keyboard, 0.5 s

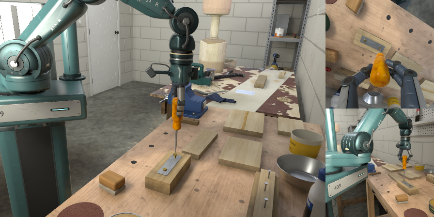R 50 229 651, 0 100 0, -6 0 100, 19, tips 0 -18 121, 10 17 122, -10 15 122. Camera 417, 1 33 94, 100 -3 0

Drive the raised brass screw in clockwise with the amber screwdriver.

> a1 f4 w1 x15 index 0 1 1
